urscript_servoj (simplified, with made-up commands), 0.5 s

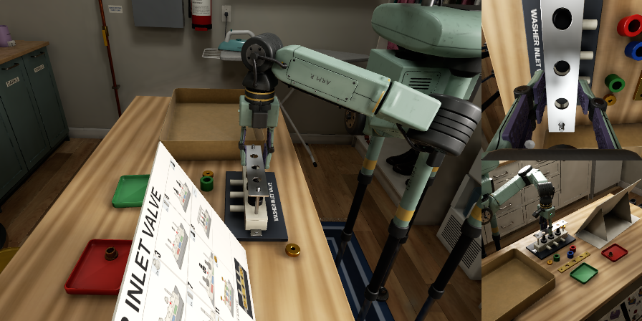R joints -92 109 68 113 64 102 62, 574 204 1001, 0 0 -100, 100 0 0, 41. Torso joints 611. Base. Camera 638 844 1383, -4 -85 -52, -100 2 4
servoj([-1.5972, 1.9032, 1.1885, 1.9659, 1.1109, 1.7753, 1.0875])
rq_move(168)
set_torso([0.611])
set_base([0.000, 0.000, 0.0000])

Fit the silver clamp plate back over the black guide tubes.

servoj([-1.6004, 1.8872, 1.2082, 1.9877, 1.1313, 1.7570, 1.0814])
rq_move(180)
